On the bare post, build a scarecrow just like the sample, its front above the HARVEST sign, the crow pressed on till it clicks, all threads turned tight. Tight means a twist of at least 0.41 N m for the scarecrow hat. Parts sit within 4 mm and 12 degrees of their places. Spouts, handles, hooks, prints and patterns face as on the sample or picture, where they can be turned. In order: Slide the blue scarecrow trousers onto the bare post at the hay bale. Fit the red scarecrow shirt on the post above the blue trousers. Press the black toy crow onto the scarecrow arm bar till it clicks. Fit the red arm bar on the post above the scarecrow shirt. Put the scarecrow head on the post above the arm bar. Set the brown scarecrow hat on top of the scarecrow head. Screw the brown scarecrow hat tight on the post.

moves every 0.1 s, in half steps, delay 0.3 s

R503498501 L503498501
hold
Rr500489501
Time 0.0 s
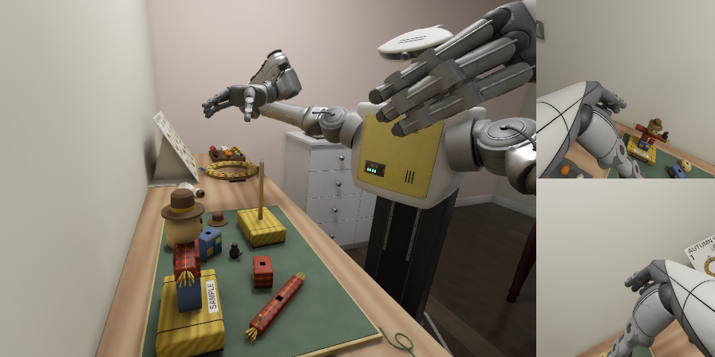C518 R472513428468551420405487530104t509490633i525612635m507613635r489613631e484511539 L536502321436562546561504579104t509510633i525388635m506387635r489387631e631546299

Rr499455493
Ri501500500r499437468
Rr500446443
Rr501475449
Rr501495472
hold
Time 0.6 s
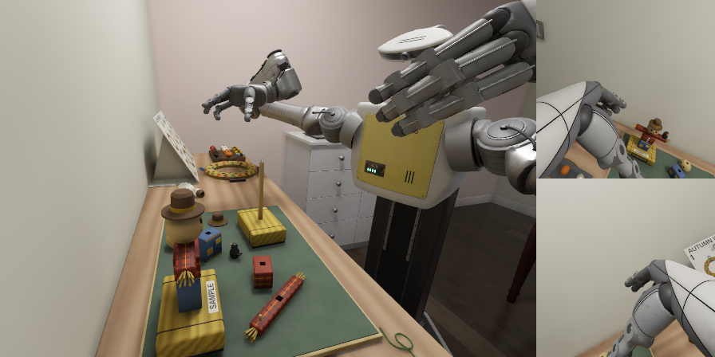C518 R472513428468551420405487530104t509490633i525612635m507613635r488557613e484511539 L536502321436562546561504579104t509510633i525388635m506387635r489387631e631546299

Rt500502501i500499500r501500498
R501500497t500504501m500499500
R500502492502502499500t500501500i500499500r500500499
R499508482505504496500t500503500i500497500m500496500
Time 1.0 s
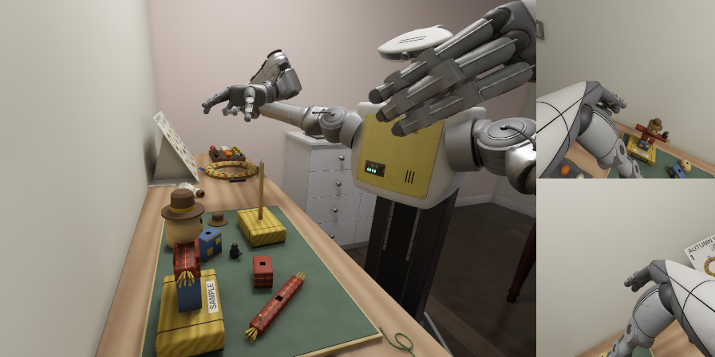C518 R472513428468551420405487530104t509490633i526612635m507613635r489543572e484511539 L536502321436562546561504579104t509510633i525388635m506387635r489387631e631546299

R498514467510508493500t500503501i500496501m500497500
R497516457512510492500t500515503i499491502m500492501r500500497e445512402
R495516451512510492500t500499500i500497500m500498500r501500500e455496403
R497516449514510491500t500499499i500497500m500496500r500500501e463484409
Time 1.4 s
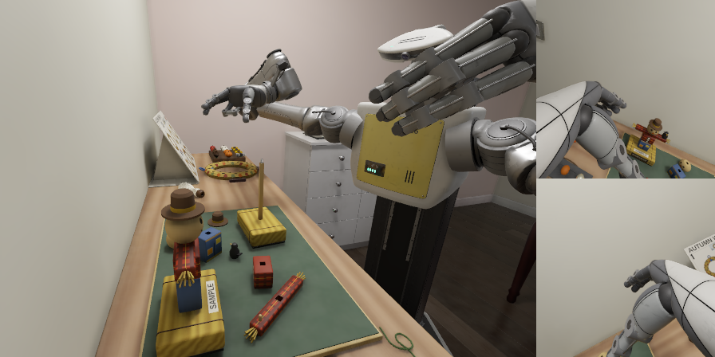C518 R472514426467554422406488531101t509492633i526609635m507610635r489543571e477514529 L536502321436562546561504579104t509510633i525388635m506387635r489387631e631546299

R494516447514510491500t500496498i500500499m500496500e473470414
R491516442514510491500t500501499i500497500e480464416
R487516439514512490500t500502500m500496500e484468413
R486516433513512488500t501503500i500497500m500496500e489466411
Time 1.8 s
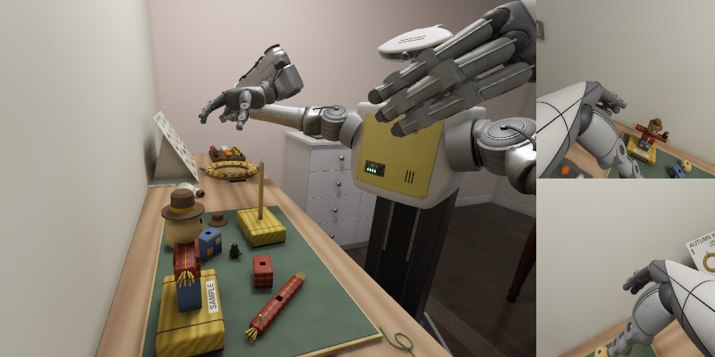C518 R470518417466562429407490537092t510497635i525604636m506606636r490543571e471513514 L536502321436562546561504579104t509510633i525388635m506387635r489387631e631546299

R481516426515512487500t501504500i500497500m500496500e495460409
R484522428513512488500t501507500m500496500e499464415
R489532432511510488500t501503500i500497500m500495500e502474420
R496544440509508489500t501505500i500497500m500495500e505478429
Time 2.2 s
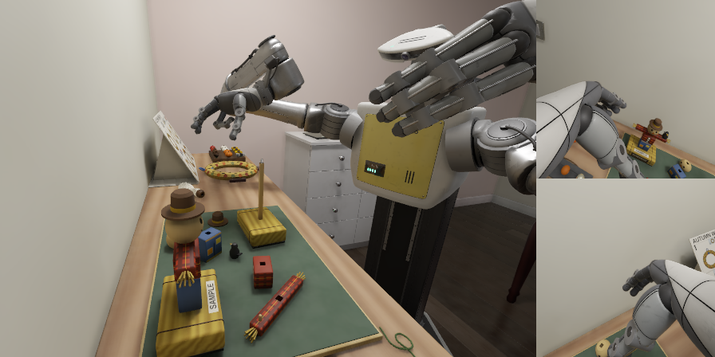C518 R467523401466573441411494544084t510500634i525600636m506600636r489543572e468503491 L536502321436562546561504579104t509510633i525388635m506387635r489387631e631546299

R503554449508508491500i500497500m500495500e507482435
R512562457508506491500t501507500i500495500m500495500e509482441
R517570461506506492500t501504500i500497500m500495500e509488443
R520574469505504494500t501504500i500494500m500495500e510492445
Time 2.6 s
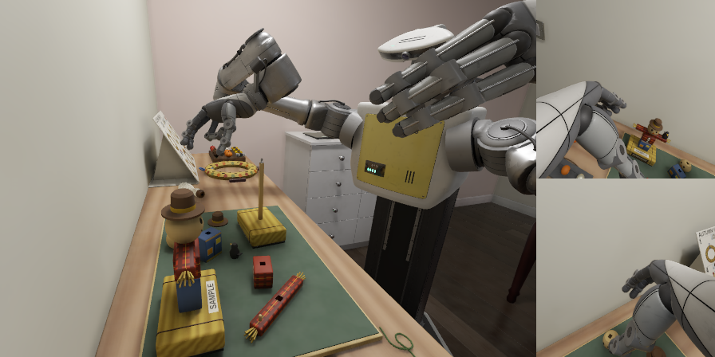C518 R465532387468580450414497551074t511505634i525597636m506594636r489543572e469497475 L536502320436562546561504579104t509510633i525388635m506387635r489387631e631546299

R523576472505504494500t501503500i500497500m500495500e512494444
R523566478t501504500i500494500m500495500e512494450
R520556483503502495500t501504500e512496457
R514540491t501504500i500496500e509500468
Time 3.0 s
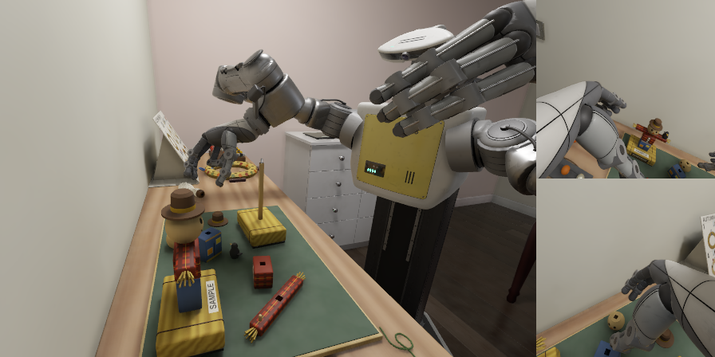C518 R469547379470584455416499554063t512511634i525591636m506588636r489543572e471494463 L536502320436562546561504579104t509510633i525388635m506387635r489387631e631546299

R510526497t501504500i500496500
R506512498t500508499i500496499m500496498r500500499
R503504501t501516498i500491499m500492498r500500497
Rt500499500i500499500m501500500r501500500
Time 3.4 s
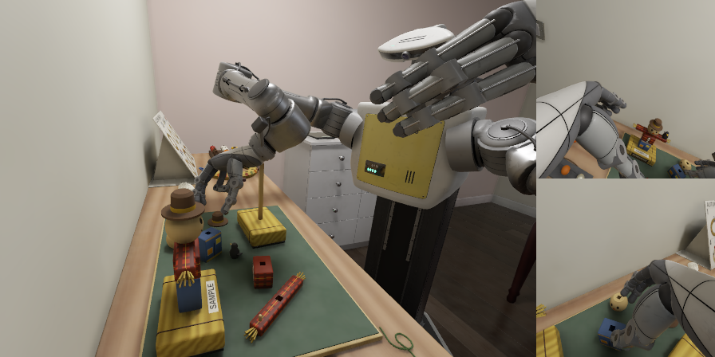C518 R472558376471586457417500556055t513515634i525587636m506584636r489543572e473494457 L536502320436562546561504579104t509510633i525388635m506387635r489387631e631546299

Rt499495501i500502500m501504501r500500501
hold
Rm500502500
hold
